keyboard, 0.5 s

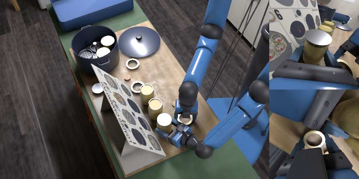R 151 1263 707, 0 100 0, -100 0 9, 70. L 52 1237 656, -66 32 67, 71 0 70, 68. Base. Camera 1288, -5 82 57, 100 6 0

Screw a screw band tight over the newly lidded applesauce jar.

R> d4 r34 w9 i1 q12 x10 L> x10
